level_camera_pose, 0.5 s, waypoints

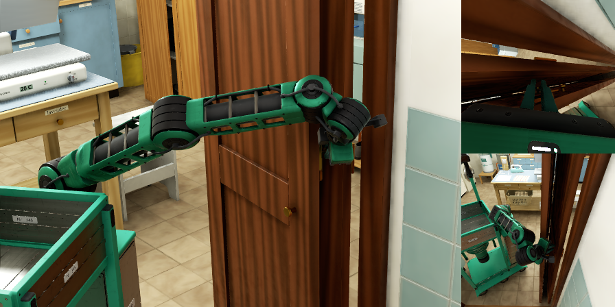R 208 718 1722, -5 59 81, 4 81 -59, 14. Camera 1795, -2 38 92, 100 4 0
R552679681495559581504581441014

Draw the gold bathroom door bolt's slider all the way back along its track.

R552673681495559581504581441000
